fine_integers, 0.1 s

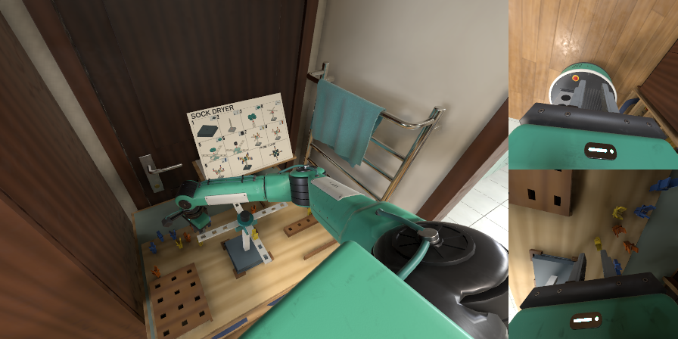R 622 -176 918, -1 1 -100, 98 21 -1, 28. L 5 402 704, 0 0 -100, 100 3 0, 30. Base. Head -38 42. Camera 120 -51 1657, 59 -46 -66, -61 -79 0
62160,-17597,91833,-19702,-24353,-10,2844,487,40173,70407,-21894,-22524,52,2998,0,0,0,-6560,7252

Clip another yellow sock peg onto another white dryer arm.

62856,-17298,89629,-18110,-25652,-130,2844,482,40160,70406,-21895,-22526,46,2998,17,-13,-2,-6547,7263
